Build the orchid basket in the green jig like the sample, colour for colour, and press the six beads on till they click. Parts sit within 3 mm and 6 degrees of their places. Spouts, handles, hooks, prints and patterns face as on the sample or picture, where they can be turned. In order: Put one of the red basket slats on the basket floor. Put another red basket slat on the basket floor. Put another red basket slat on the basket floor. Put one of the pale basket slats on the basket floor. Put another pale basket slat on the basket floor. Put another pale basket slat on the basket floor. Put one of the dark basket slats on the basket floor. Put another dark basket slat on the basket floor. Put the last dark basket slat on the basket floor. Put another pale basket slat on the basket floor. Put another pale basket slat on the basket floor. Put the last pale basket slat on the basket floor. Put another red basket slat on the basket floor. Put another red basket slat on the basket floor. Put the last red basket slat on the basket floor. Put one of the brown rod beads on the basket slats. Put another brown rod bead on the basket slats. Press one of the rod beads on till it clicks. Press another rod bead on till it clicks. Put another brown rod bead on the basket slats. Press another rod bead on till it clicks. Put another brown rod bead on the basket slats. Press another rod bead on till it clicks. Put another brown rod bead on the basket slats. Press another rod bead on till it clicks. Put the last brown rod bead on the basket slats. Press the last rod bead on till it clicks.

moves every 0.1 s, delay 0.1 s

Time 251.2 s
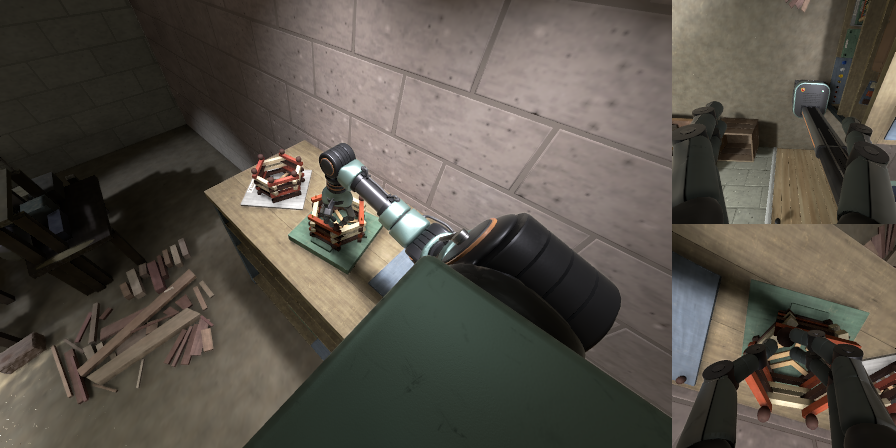C550 R501659386500600500404500529010t500486645i512513646m488512646e553614326 L380560227500600500571500570126t500575645i512426647m488426647e423485162 E455550

R501506499t500504500i500496500m500495500
R501509499i500496500m500495500
R502512498t500504500i500501500m500495500
R503515497t500499500i500501500
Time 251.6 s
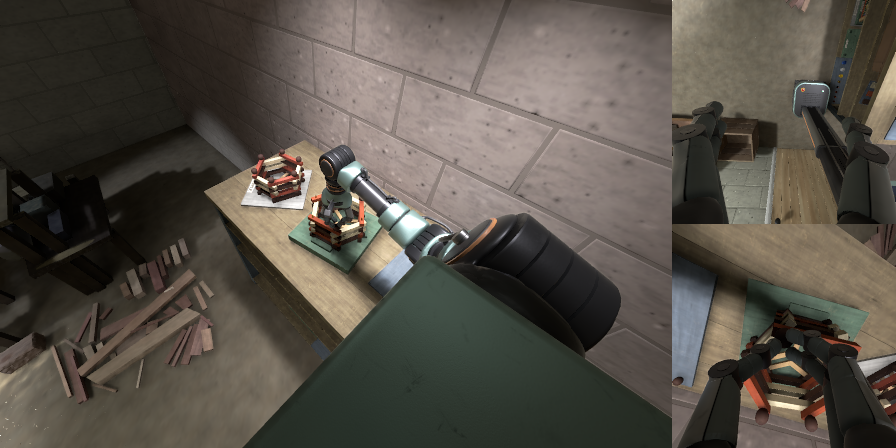C550 R501660387499600501404499529003t500489645i512510647m488508646e552614326 L380560227500600500571500570126t500575645i512426647m488426647e423485162 E455550

R504516497t500505498i500496498m500498499
R503516497m500496498
hold
hold
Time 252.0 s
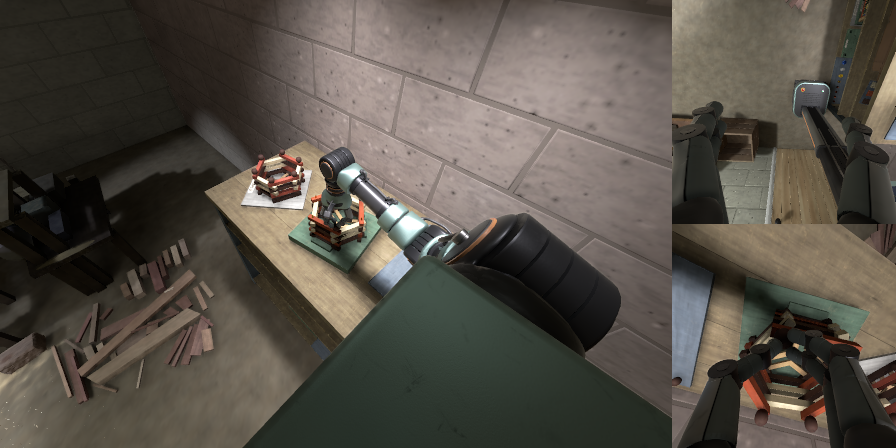C550 R501661388499600502404499529004t500490644i512512646m488509646e552614327 L380561228500600500571500570126t500575645i512426647m488426647e423485163 E455550

R503517497
R503519497
R503518497
R503516497
